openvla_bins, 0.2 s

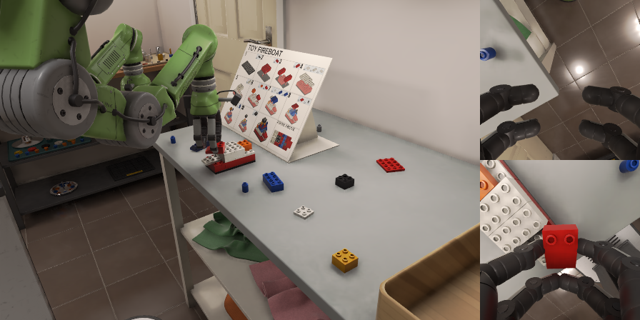R -79 -38 965, 6 90 44, -11 44 -89, 25, tips 19 -19 146, 18 22 147, -18 5 140, -18 -6 141. L -322 -137 1224, 7 90 44, -100 4 7, 37, tips 18 26 130, 18 -26 131, -18 -26 130, -18 26 131. Base. Camera 469, -7 -90 -44

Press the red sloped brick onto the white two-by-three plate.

124 126 133 125 91 110 20 128 128 128 128 128 128 128 128 128 128 128 128 128 128 128 128 128 128 74 128 128 128 128 128 128 128 128 128 128 128 128 128 128 128
